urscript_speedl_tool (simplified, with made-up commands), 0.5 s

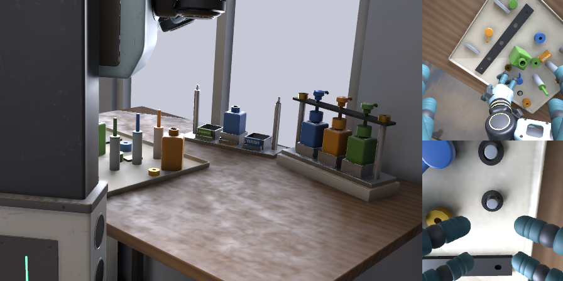R -353 436 1353, 0 100 0, -68 0 -73, 33, tips 19 -24 109, 19 24 109, -19 24 109, -19 -24 109. L -361 116 1524, 0 100 0, 100 0 -9, 112, tips 19 66 131, 19 -66 131, -19 -66 131, -19 66 131. Base. Camera 478, 2 28 96, 100 -6 0

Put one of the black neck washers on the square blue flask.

right: speedl(in_tool([0.003, -0.002, 0.074, 0.00, 0.00, 0.00]), a=5)
right: rq_move(180)
right: set_thumb([0.000, 0.000, 0.000])
right: set_index([0.000, 0.000, 0.000])
right: set_middle([0.000, 0.000, 0.000])
right: set_ring([0.000, 0.000, 0.000])
left: speedl(in_tool([0.000, 0.000, 0.000, 0.00, 0.00, 0.00]), a=5)
left: rq_move(0)
left: set_thumb([0.000, 0.000, 0.000])
left: set_index([0.000, 0.000, 0.000])
left: set_middle([0.000, 0.000, 0.000])
left: set_ring([0.000, 0.000, 0.000])
set_base([0.000, 0.000, 0.000])
